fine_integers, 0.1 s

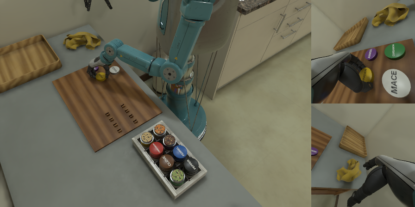R 429 -228 209, 0 0 -100, 100 0 0, 96, tips 15 -12 123, 21 106 124, 4 106 125. L 446 91 24, 0 0 -100, -96 27 0, 45, tips 15 -16 124, 21 -76 125, 3 -76 125. Base. Camera 266 938 841, -7 -61 -79, -99 12 0
42865,-22802,20948,-22209,-22219,3,9600,1503,-1200,12308,2122,10561,12426,404,10631,12533,44613,9132,2402,18947,-25051,-47,4462,1511,-1649,12433,2082,-7603,12521,348,-7619,12523,0,0,0

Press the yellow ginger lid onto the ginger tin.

42863,-22803,20949,-22216,-22214,6,9600,1500,-1198,12308,2123,10560,12426,403,10630,12534,44612,9131,2407,18947,-25051,-47,2961,1619,-3569,12053,2019,-6359,12325,459,-6926,12323,8,-5,-1
